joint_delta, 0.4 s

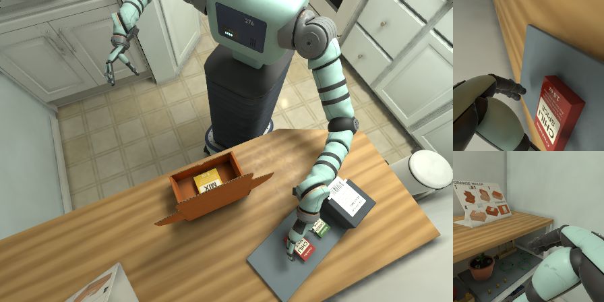R joints -21 63 19 133 73 -36 62, 403 -321 991, 36 65 -67, 93 -27 24, 81, tips 13 -10 103, 18 89 104, 3 90 105. L joints 25 50 -3 87 42 -70 3, 571 518 890, 15 59 -79, -97 25 0, 81, tips 13 16 100, 17 -95 102, 3 -95 103. Torso joints 251. Base. Camera 701 310 1662, -33 -20 -92, -52 85 0

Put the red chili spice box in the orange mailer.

Rt500500500 L492485489477469540494483t500483504i500519503m500520502 B500500500
